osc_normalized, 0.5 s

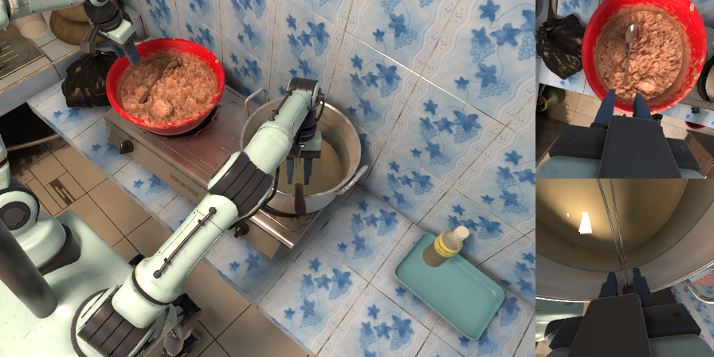R 449 -195 263, -30 -30 -91, 61 -79 6, 30. L 391 329 360, 17 1 -99, 11 -99 1, 34. Camera -25 -433 1169, 41 28 -87, 64 -76 5

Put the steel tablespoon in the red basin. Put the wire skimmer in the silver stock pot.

[0.233, 0.247, 0.256, 0.031, -0.168, 0.055, 0.36, 0.000, 0.000, 0.000, 0.000, 0.000, 0.000, 0.28]
